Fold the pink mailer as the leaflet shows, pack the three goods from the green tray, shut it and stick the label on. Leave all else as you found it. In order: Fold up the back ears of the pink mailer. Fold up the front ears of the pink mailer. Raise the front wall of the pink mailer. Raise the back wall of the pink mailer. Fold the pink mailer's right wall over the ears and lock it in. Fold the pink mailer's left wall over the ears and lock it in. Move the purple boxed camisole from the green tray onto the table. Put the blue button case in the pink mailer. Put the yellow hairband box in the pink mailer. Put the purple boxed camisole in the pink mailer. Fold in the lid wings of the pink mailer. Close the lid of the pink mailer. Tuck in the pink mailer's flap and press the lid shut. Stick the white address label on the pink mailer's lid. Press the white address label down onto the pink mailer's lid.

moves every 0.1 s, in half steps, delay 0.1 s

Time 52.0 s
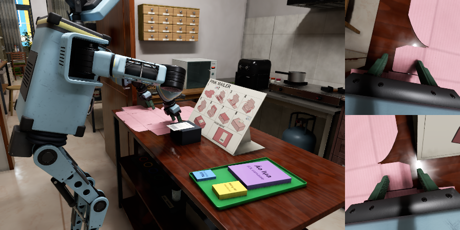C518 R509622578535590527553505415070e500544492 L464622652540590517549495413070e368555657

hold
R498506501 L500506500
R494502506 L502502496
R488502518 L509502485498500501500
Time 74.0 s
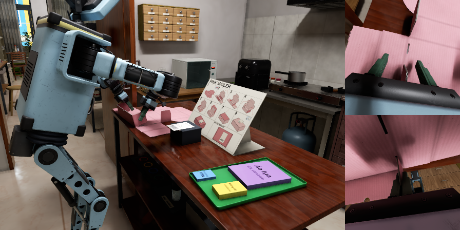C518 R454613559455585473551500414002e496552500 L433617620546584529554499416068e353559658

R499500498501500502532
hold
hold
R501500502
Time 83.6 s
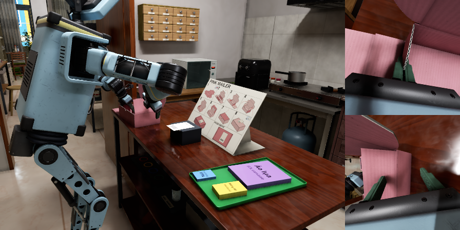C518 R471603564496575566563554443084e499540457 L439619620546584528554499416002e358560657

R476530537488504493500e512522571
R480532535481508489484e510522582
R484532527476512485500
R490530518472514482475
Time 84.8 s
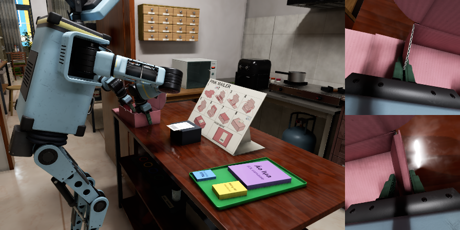C518 R467622571526595518554501416036e497547502 L439619620546584529554499416002e358560657

R502502496501500502500
R504500495502498503464
R504498495504498502500
R506498494504498502500
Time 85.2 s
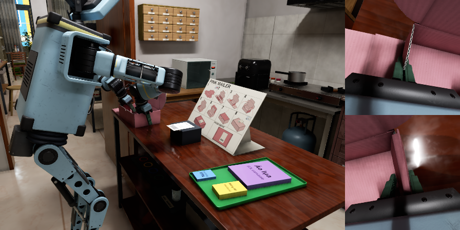C518 R467622570524595519554503416024e497547499 L439619620546584529554499416002e358560657

R502498496500498500500
R500498500
R498498504501498497500
R499498503501500497500
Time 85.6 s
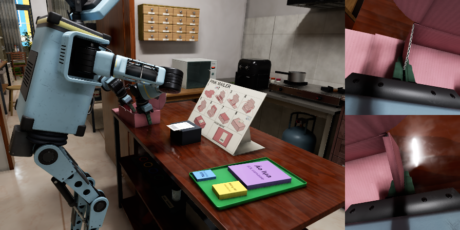C518 R468622569525595516554500416009e498547500 L438619620546584529554499416002e358560657

R499498503502500499500
R499500503501500497500
R499500503498500497500
R501500502497502495500
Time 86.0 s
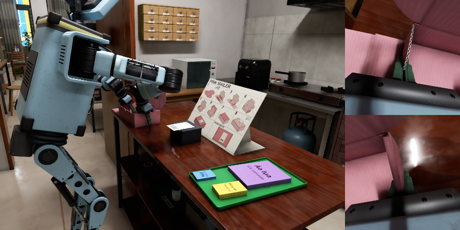C518 R468622568526595515553498415009e497547500 L439619620546584529554499416002e358560657

hold
hold
R501512502501500494500
R501520502505500492500
R501522502507500488500
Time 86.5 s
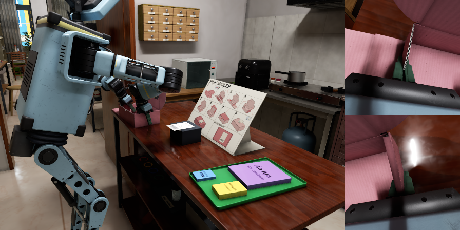C518 R468622568526595515553498415009e497547500 L439619620546584529554499416002e358560657

R501524502510500486510
R498524501511498488506
R499522498509498492500
hold
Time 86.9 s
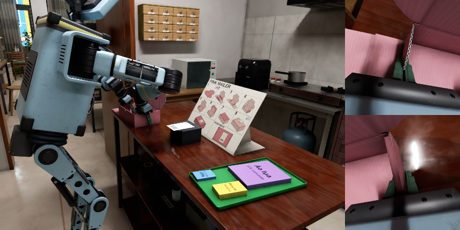C518 R468622569529594520554501416015e497548499 L439619620546584529554499416002e358560657

hold
hold
R500520496503500491500
R500512496
R498502494e499500503
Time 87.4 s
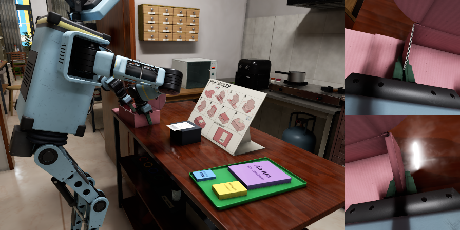C518 R468622569530593520554501416015e497548499 L439619620546584529554499416002e358560657

R500498496e501496502
R502496499503500493485e501496502 L500510500
R500498500
hold
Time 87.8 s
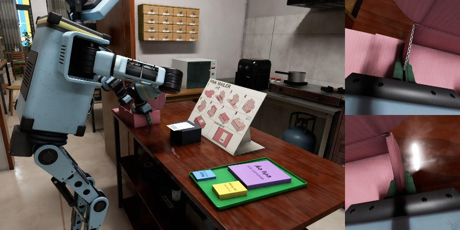C518 R468621568532593519553500415009e497547500 L439619620546584528554499416002e358560657

R499498503
L500510500500500500524
hold
hold
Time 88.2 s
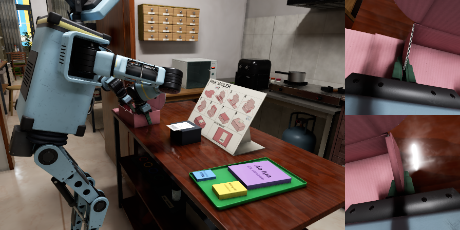C518 R468621568532592520553499415009e497547500 L439620620546584528554499416019e358560657

R499500503504498500500 L498508501502498499500
L497502499
L488466493499500503500
R502500499 L479426490498500504500
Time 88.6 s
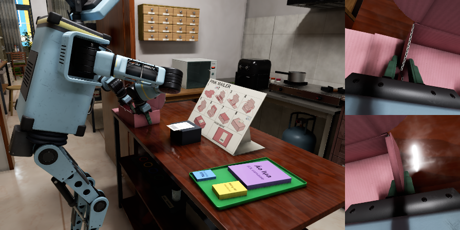C518 R468621569532592521554500416009e497547500 L438617619545585528554499416026e358559657

R512500492 L477414501495500503500e487454520
R524500482 L479428516489502505497e471448521
R544500469 L487450539481508503500e439446523
R558498460 L493468559471512500486e411448517
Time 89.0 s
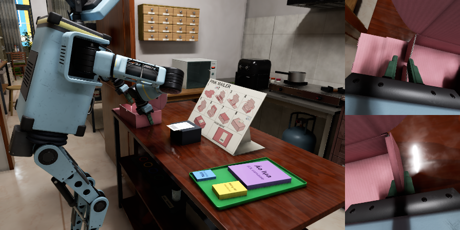C518 R474620565533592522554501416009e499546494 L434601622544588520552494415023e351548662

R561498458 L492484569467514497500e404452510
R556496461504500502500 L492488569467516493489
R540502469510500508500 L489494560467516490500
R524500482519502511500 L487494546471514485500
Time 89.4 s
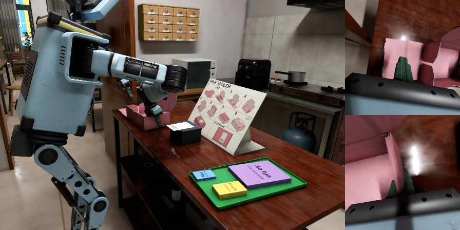C518 R485620557530592525554505416009e501542479 L432598637548587493541471414000e332540663

R512500492524502515500 L488498529482508488500
R504498495528500518500 L491500515
R501496497528500518500e491500439 L502500499
R502496499525500517500 L510498486
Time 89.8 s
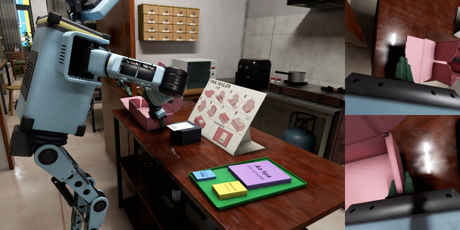C518 R486620556520589542552527419009e500543464 L430597641553584485536462415000e326538662

R500498500515500509500 L518496472
R500500500 L522496464
R498502501495500496500 L524498460497502499500
R498504501486500493500 L524500463495504496510
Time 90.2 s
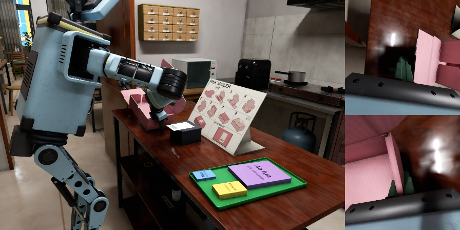C518 R486620556517587547551533420009e499543461 L435597634553584484536461415000e332540663

R498506504478500488500 L522502467491504494508
R499506503472500482500 L519504471488506493508
R498506501468500480500 L517506475488506493500
R498504501470498479500e505492578 L515504476490506492526
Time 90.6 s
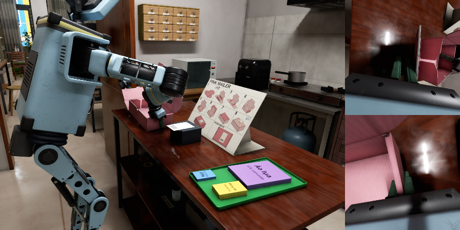C518 R486621556527592530553512416009e501543473 L439597627555580476531454417009e335543663

R500502500481498486500 L515502479491504494500
R500502500491500494500 L515504479492504495537
L515506476495504496500
L516506473495502496536e519506500
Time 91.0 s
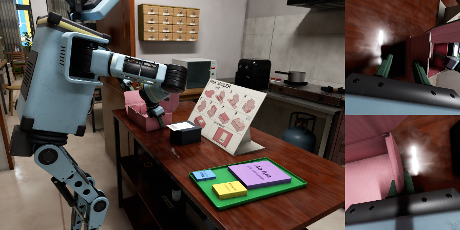C518 R486621556532592522554501416009e501542480 L442598622558576470526448419060e337545662

L520508468
L522510464
L526514459
R501502502 L528516458
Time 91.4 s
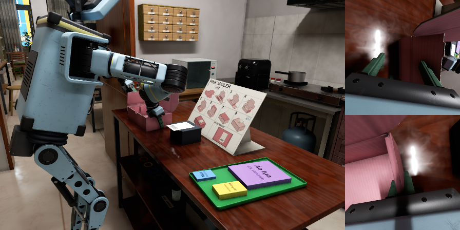C518 R486621556532592521554500416009e501542481 L447600615559575469526446420085e344548662

L528520458
L527526457504500502500
L526532459510496508500
L522534464516492511484
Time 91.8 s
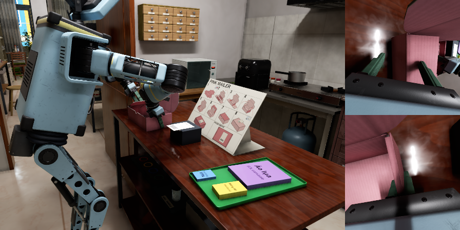C518 R486621556532593520554500416009e501542481 L452605606557577472528449418085e354554660

L517534475524488515500e567520483
L510532486528486518474
L507528496529484519500
L501530502530484521490
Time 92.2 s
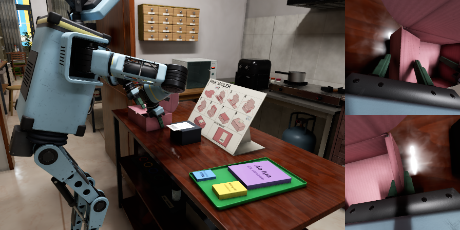C518 R486621556532593520554500416009e501542481 L455611602549587492540469414058e367558655

L499532503530486521500
L497536507529486522488
L497538507521488525500
L499540503510492527497
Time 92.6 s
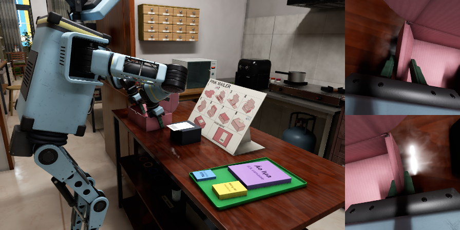C518 R486621556532593520554500416009e501542481 L455618603535593514552493415036e380561649

L501526502505494518500e532498484
L500512500
L498504501498502501500
L495500503496502498490
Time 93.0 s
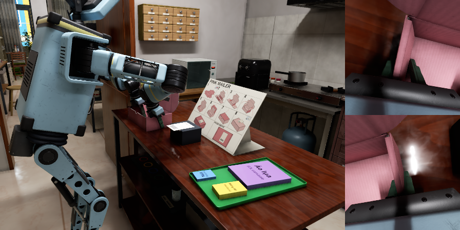C518 R486621556532593520554500416009e501542481 L455621603527595516554499416034e384561647

R501500502504500500500 L496498505496502498466
L496500505496502498500
hold
hold
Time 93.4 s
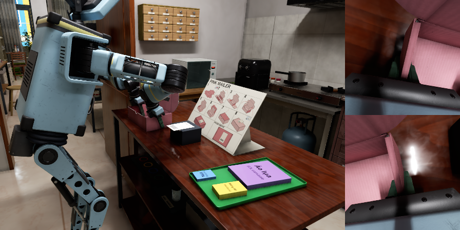C518 R486621556533592520554499416009e501542481 L453621605527595515554498416009e381560649

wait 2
L503500493498502497500
hold
L501500494499502498500
L502500496502500499500
L501500497503500501500
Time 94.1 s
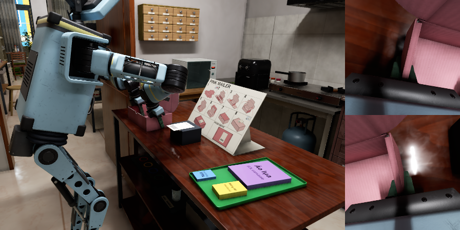C518 R486621556532592520554500416009e501542480 L453621605526595516555499416009e382560648

R498500504504500500500 L501500497503500501500
L500502500506498501500
L500502500507498503500
hold
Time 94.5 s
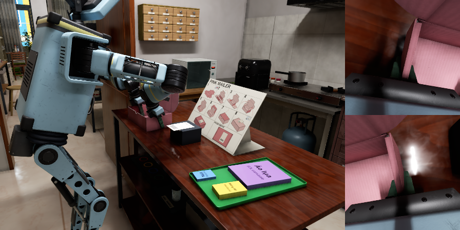C518 R486621556532592521554500416009e501542480 L453621605525595517555501416009e382560648

hold
L500512500506498498500
L500520500508500495500
L500524500509500492500
L500526500510500489510
